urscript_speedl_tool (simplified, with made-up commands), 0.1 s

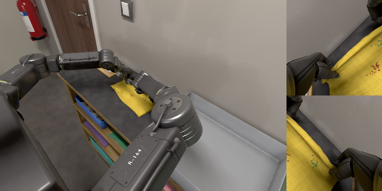R 61 580 579, 1 100 0, 65 0 76, 0, tips 13 32 103, 14 44 104, 5 37 54, -8 36 48, -18 35 43. L -76 579 715, 1 100 1, -74 1 -67, 0, tips 11 -35 106, 14 -46 106, 5 -37 54, -8 -36 47, -18 -35 43. Base. Camera 1402, 1 69 72, 100 -1 0

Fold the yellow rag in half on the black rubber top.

right: speedl(in_tool([0.000, 0.013, -0.011, 0.00, 0.00, 0.00]), a=5)
right: rq_move(195)
right: set_thumb([0.000, -0.050, -0.001])
right: set_index([0.000, 0.044, -0.002])
right: set_middle([0.000, 0.007, -0.013])
right: set_ring([0.000, 0.007, -0.011])
right: set_little([-0.010, 0.010, -0.016])
left: speedl(in_tool([0.001, -0.006, -0.010, 0.00, 0.00, 0.00]), a=5)
left: rq_move(199)
left: set_thumb([-0.002, 0.048, -0.001])
left: set_index([0.004, -0.038, -0.010])
left: set_middle([0.000, -0.017, -0.003])
left: set_ring([0.000, 0.010, 0.025])
left: set_little([0.000, 0.000, 0.022])
set_base([0.000, 0.000, 0.00])
